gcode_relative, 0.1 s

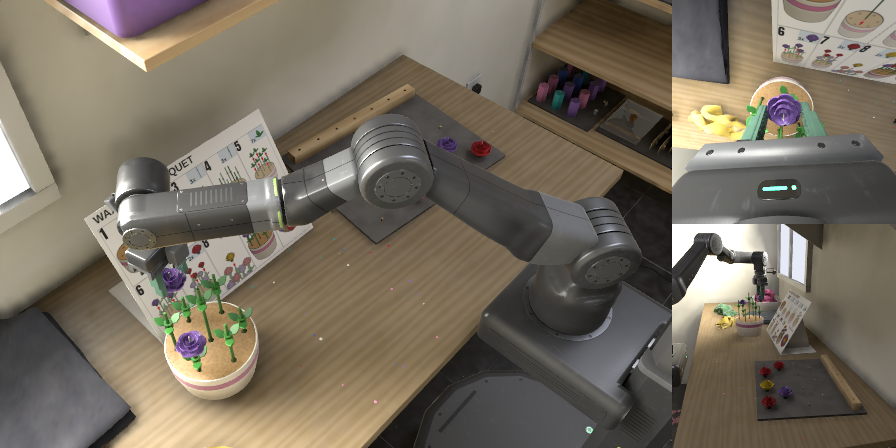R 564 521 1046, 0 0 -100, 26 -97 0, 47. Base. Camera -121 824 1988, 45 -47 -76, -72 -69 0

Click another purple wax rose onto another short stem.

G91 G1 X-0.2 Y-0.8 Z-0.1 A0.0 B0.0 C0.0 S41.0
